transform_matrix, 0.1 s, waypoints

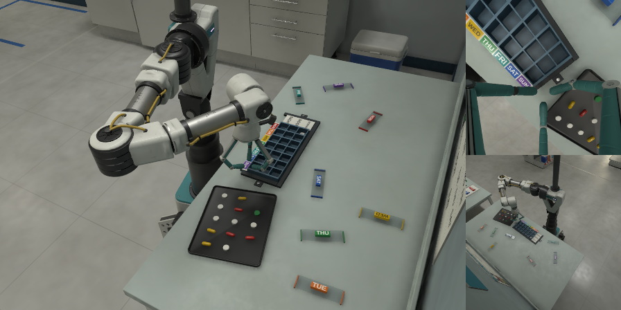R 304 -308 885, 0 0 -100, 18 -98 0, 27, tips 0 -20 167, 17 10 167, -17 10 167. Base. Camera 588 -1121 1744, -28 68 -68, 95 32 -7
matrix: 0.983 0.181 0.001 0.304 0.181 -0.983 0.003 -0.308 0.001 -0.003 -1.000 0.885; gripper: 0.027; thumb: 0.000 -0.020 0.167; index: 0.017 0.010 0.167; middle: -0.017 0.010 0.167
base: 0.000 0.000 0.000

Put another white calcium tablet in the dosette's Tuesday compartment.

matrix: 0.954 0.300 0.000 0.265 0.300 -0.954 -0.003 -0.389 -0.001 0.003 -1.000 0.885; thumb: 0.000 -0.019 0.167
